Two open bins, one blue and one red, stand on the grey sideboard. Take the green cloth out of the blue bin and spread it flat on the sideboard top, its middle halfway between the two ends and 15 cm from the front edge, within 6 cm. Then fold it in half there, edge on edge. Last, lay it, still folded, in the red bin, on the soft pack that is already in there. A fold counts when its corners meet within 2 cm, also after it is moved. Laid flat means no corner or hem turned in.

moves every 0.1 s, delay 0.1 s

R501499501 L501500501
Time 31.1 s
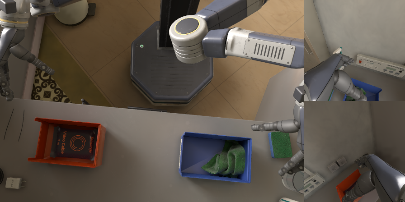C580 R427671293545560434416503446096t515488623i521606624m504606625r487607622l472604602e414710372 L572671253445578469450500587096t515512623i521394624m504394625r487393622l472396602e527666320

L502499501
L504495500498500500500
L507488498495499499500e504503495
L510480496492498498500e508506491
L512473495490499497500e512506487
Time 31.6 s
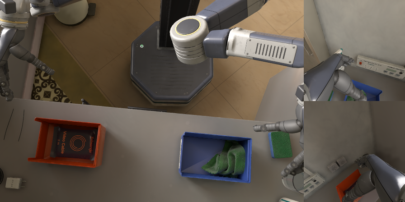C580 R427671293545560434416504446096t515488623i521606624m504606625r487607622l472604602e414710372 L574668253446577466449503586096t515512623i521394624m504394625r487393622l472396602e527666319

L514467494488499496500e515508484
L515461495485499495500e517509483
L515456496483499493500e520509482
L513452498482500491500e525510479
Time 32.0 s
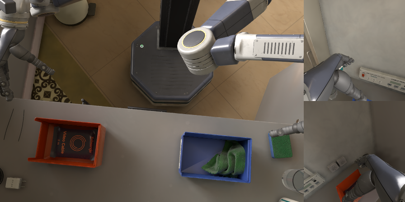C580 R427671293545560434416503446096t515488623i521606624m504606625r487607622l472604602e414710372 L579654249452573451449522583096t515512623i521394624m504394625r487393622l472396602e534669313

L509451501482502489500e531512478
L503453503483504487500e534514478
L496457505484505484500e540514479
L490464505486506482500e543515481
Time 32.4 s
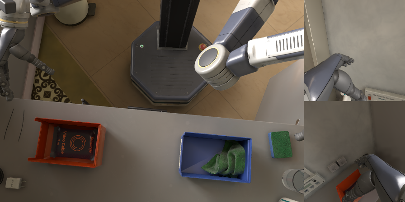C580 R427671293545560434416504446096t515488623i521606624m504606625r487607622l472604602e414710372 L583633248462565434457551575096t515512623i521394624m504394625r487393622l472396602e547674304

L484473504489508480500e547516483
L480485501492510477500e551516486
L483498496495512471500e553514490
L489510492497513466500e556514494
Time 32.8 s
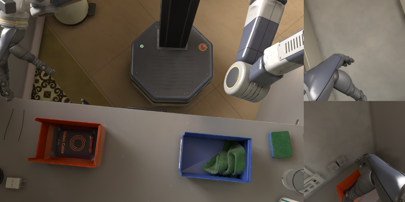C580 R427671293545560434416503446096t515488623i521606624m504606625r487607622l472604602e414710372 L576621249475564427485572568096t515512623i521394624m504394625r487393622l472396602e567680296

L494521489499514465500e558513499
L498532488503514466500e560513505
L502541489506515469500e559512510
L507549491509516473500e557513515
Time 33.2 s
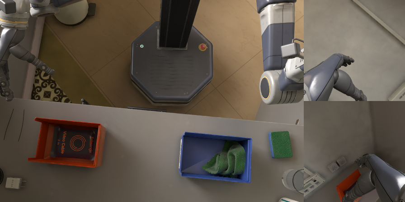C580 R427671293545560434416504446096t515488623i521606624m504606625r487607622l472604602e414710372 L573630244497572430536566566096t515512623i521394624m504394625r487393622l472396602e592685296

L513554493512516477500e554513519
L517557497514516482500e549510522
L520558502514515486500e545510525
L522555506514514490500e540509526
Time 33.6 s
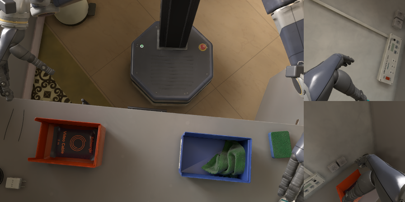C580 R427671293545560434416504446096t515488623i521606624m504606625r487607622l472604602e414710372 L577650241509580441567539563096t515512623i521394624m504394625r487393622l472396602e615690304

L523551509515513494500e536507527
L523546512514511497500e531507527
L521542514512509499500e526506526
L518536515511508501500e522505524
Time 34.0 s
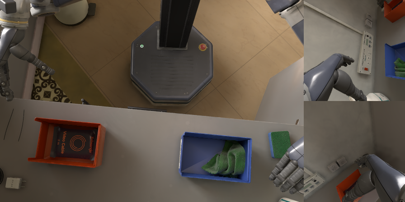C580 R427671293545560434416503446096t515488623i521606624m504606625r487607622l472604602e414710372 L588677245510591459584515552096t515512623i521394624m504394625r487393622l472396602e631693315

L516530515510507503500e518503521
L514524513508505503500e513503517
L511518511506504503500e510503514
L507513509504503503500e507502510
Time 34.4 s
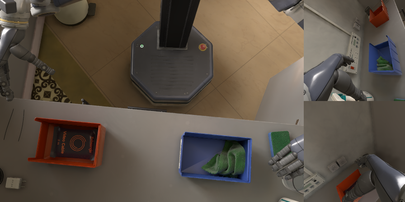C580 R427671293545560434416503446096t515488623i521606624m504606625r487607622l472604602e414710372 L595691251503596472589510545096t515512623i521394624m504394625r487393622l472396602e640696325

L505507506503502502500e504501506
L503503503e502499502
hold
hold
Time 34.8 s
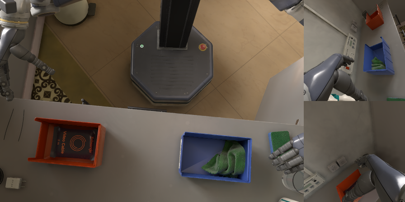C580 R427671293545560434416503446096t515488623i521606624m504606625r487607622l472604602e414710372 L597695254500597477590511543096t515512623i521394624m504394625r487393622l472396602e642696329

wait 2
L500499502
hold
L500499502
hold
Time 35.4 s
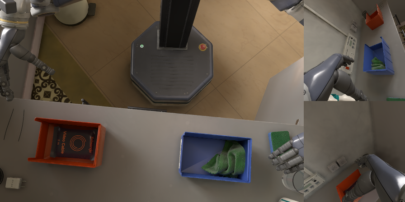C580 R427671293545560434416503446096t515488623i521606624m504606625r487607622l472604602e414710372 L597695254500597477590510543096t515512623i521394624m504394625r487393622l472396602e642696329

hold
R505501500500499502500t500504501i500496501m500496500r500496500l500497502 L501499501
R510503498501498504500t500512501i500488501m500488500r500488500l500491505
R517507494501496508500t500511501i500487501m500488500r500488500
R524510490502494511500t500512500i500489500m500488500r500489500l501491504
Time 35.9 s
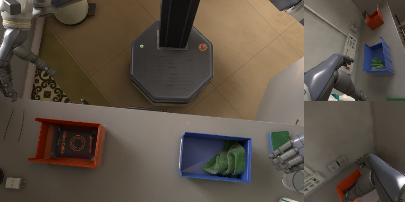C580 R429671292544562435417501445092t515493624i521599626m504601625r488601622l472600604e414710371 L597695254500597477590510543096t515512623i521394624m504394625r487393622l472396602e642696329

R531512488503492513500t500512500i500489500m500488500r500488500l501490503
R535513487503490515500t500512500i500489500m500488500r500488500l500490502
R537514486502490516500t500503500i500500499m500499500r500494500l500495501e498493485
R537514486502490516500t500507500i500498500m500499500r500495500l500495500e497490483
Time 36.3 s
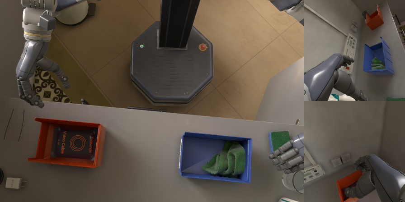C580 R441677287538572442425488435060t515509624i521584626m504585625r488585622l473587609e414710366 L597695254500597477590510543096t515512623i521394624m504394625r487393622l472396602e642696329

R536515486503491516500t500503500i500496500m500496500e496487478
R536515486503491516500t500503500m500495500e497485473
R537515486503490516500i500499500m500499500e499484470
R537515486503490516500t500507500i500497500m500499500e501482467
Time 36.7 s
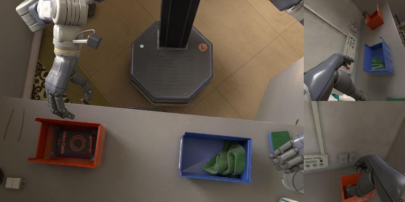C580 R457684281527583450440474425052t515514625i521580625m504581625r488580622l473582609e412704357 L597695254500597477590510543096t515512623i521394624m504394625r487393622l472396602e642696329

R537515486503491516500t500502500i500498500e504480463
R537515486503491515500t500499500i500499500m500498500e507480461
R537515486503491515500i500501500e510480460
R537515486503490516500e514480460
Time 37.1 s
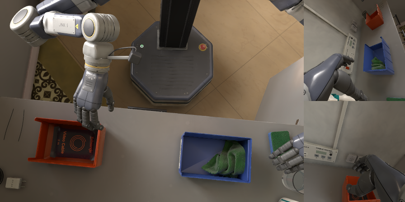C580 R473692274512590458459466416048t515516625i521578625m504580625r488580622l473582609e414696341 L597695254500597477590510543096t515512623i521394624m504394625r487393622l472396602e642696329

R537515486502490516500e519481461
R537515486502491516500e522482461
R537516486503491514500e528485463
R538517486504492513500e530490465
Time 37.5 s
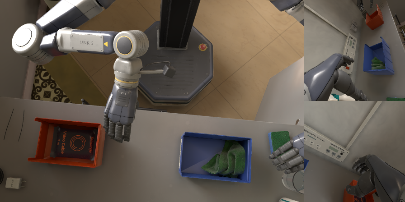C580 R488699268496592462480462410050t515515625i521579625m504579625r488580622l473582609e422687323 L597695254500597477590510543096t515512623i521394624m504394625r487393622l472396602e642696329

R538519485504494509500e533494469
R540521483504496505500e536499472
R541523482504498502500e538504475
R541525481504500499500e539508479
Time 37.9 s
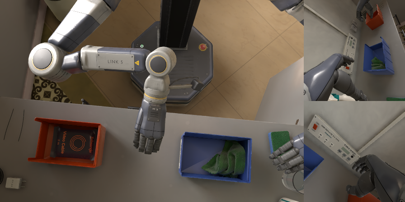C580 R505707261485593467494466406050t515515625i521579625m504579625r488580622l473582609e437684309 L597695254500597477590510543096t515512623i521394624m504394625r487393622l472396602e642696329

R541526480504501497500e539510483
R541526481505501497500e539511486
R539527482505501497500e538510489
R536527484504501497500e536509492
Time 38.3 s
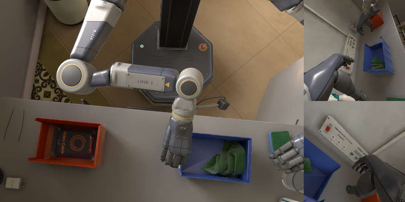C580 R523719252487596474493473404050t515515625i521579625m504579625r488580622l473582609e455687301 L597695254500597477590510543096t515512623i521394624m504394625r487393622l472396602e642696329

R531529487503501498500
R526531491503501498500
R521533494502500499500
R517534496502500499500
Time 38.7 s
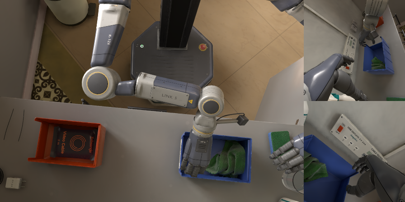C580 R538732246488597480491479403050t515515625i521579625m504579625r488580622l473582609e469692299 L597695254500597477590510543096t515512623i521394624m504394625r487393622l472396602e642696329

R515532497502500499500e517510502
R512526498
R508518499501500499500
R505511500
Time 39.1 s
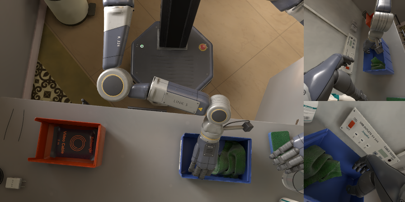C580 R545746244489598483491482402049t515515625i521579625m504579625r488580622l473582609e477697300 L597695254500597477590510543096t515512623i521394624m504394625r487393622l472396602e642696329

R502505501
hold
R499499501
hold
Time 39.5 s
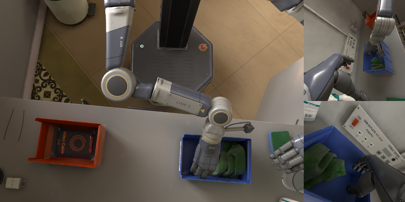C580 R547750244489598484491483402049t515515625i521579625m504579625r488580622l473582609e479699300 L597695254500597477590510543096t515512623i521394624m504394625r487393622l472396602e642696329

hold
hold
R499498501
R498498501
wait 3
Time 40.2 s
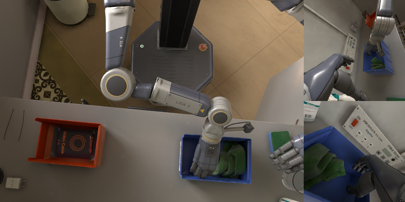C580 R547749244490598484491483402049t515515625i521579625m504579625r488580622l473582609e478698300 L597695254500597477590510543096t515512623i521394624m504394625r487393622l472396602e642696329

R500502501
R500506501
R500511500
R500515500
R501517500
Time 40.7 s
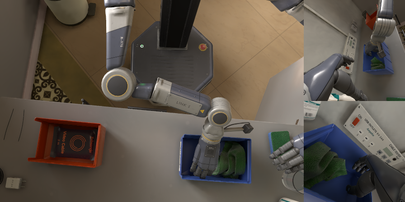C580 R547752244490598484491483402049t515515625i521579625m504579625r488580622l473582609e479700301 L597695254500597477590510543096t515512623i521394624m504394625r487393622l472396602e642696329

R502516499
R503512499e508502501
R505509499e509499500
R508503499
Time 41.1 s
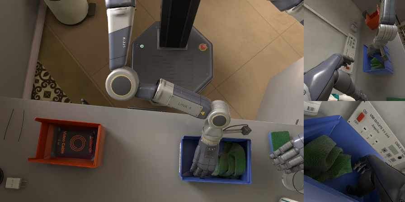C580 R548758243489598484491483402049t515515625i521579625m504579625r488580622l473582609e481702302 L597695254500597477590510543096t515512623i521394624m504394625r487393622l472396602e642696329

R510502500t500504500i500496500m500496500r500496500l500497500
R510501499t500505500i500495500m500495500r500495500l500496500
R508499499t500505500i500495500m500495500r500495500l500496500
R506497500t500505500i500495500m500495500r500495500l500496500
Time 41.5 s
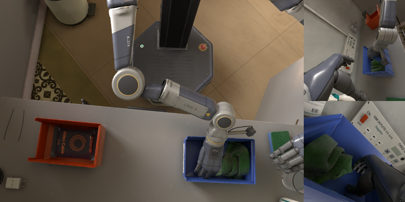C580 R552760242490598485491484402043t515517625i521576626m504575625r488577622l473579609e486701302 L597695254500597477590510543096t515512623i521394624m504394625r487393622l472396602e642696329

R503497500t500504500i500495500m500495500r500495500l500496500
R502498500t500504500i500495500m500495500r500495500l500496500
R502498499t500505500i500494500m500495500r500495500l500495500
R501498499t500505500i500494500m500495500r500495500l500495500
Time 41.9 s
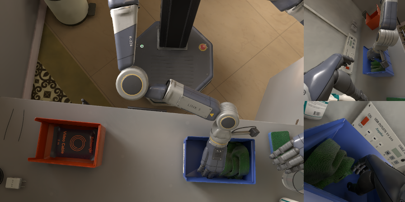C580 R555759242490598484491483402032t515523625i521570626m504569625r488570622l472574609e488701302 L597695254500597477590510543096t515512623i521394624m504394625r487393622l472396602e642696329

R500498500t500505500i500494500m500495500r500495500l500495500
Rt500505500i500494500m500495500r500495500l500495500
Rt500505500i500494500m500495500r500495500l500495500
Rt500505500i500494500m500495500r500495500l500495500
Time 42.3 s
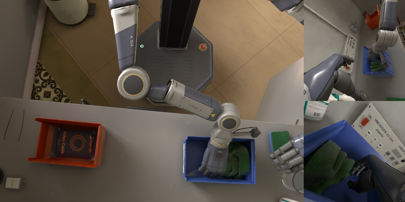C580 R555759241490598484491483402019t515529625i521562626m504562626r488564622l472568609e489701302 L597695254500597477590510543096t515512623i521394624m504394625r487393622l472396602e642696329

Rt500505500i500494500m500494500r500494500l500495500
Rt500505500i500494500m500494500r500494500l500494500
Rt500506500i500493500m500494500r500494500l500494500
Rt499506500i500493499m500494500r500494500l500494500
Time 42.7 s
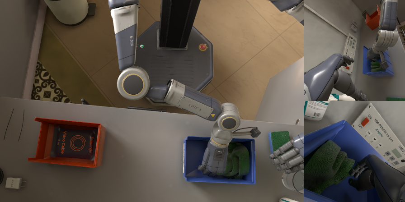C580 R555759241490598484491483402005t516535625i521555626m504555626r488557622l472561609e489701302 L597695254500597477590510543096t515512623i521394624m504394625r487393622l472396602e642696329

Rt499506500i500494499m500494500r500494500l500494500
Rt500507500m500495500r500494500l501494500
Rt500507499m500497499l501494500
hold
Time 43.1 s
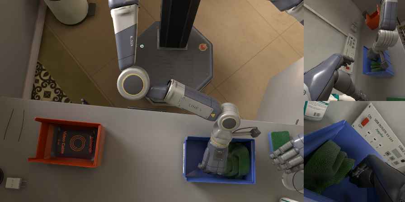C580 R555759241490598484491483402000t514539626i521549625m504548626r487549622l472553610e489701302 L597695254500597477590510543096t515512623i521394624m504394625r487393622l472396602e642696329

Rt501508497i499496499m500497499
R498499502t501503498i500501500m500502500r499504500l499504500
R495499502500501500500t501492499i500511501m500513500r499517502l497514501
R491498503t501485499i501519500m499522500r500523500l500520501
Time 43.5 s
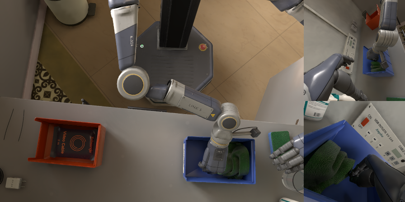C580 R555759241490598484491483402000t514540625i521550626m504548626r487548622l473550610e489701302 L597695254500597477590510543096t515512623i521394624m504394625r487393622l472396602e642696329

R489497504500501500500t500482500i500519500m500521500r500516499l501520499
R488497504i500513500r501507498
R488497503i499506500r501505499
R490497502
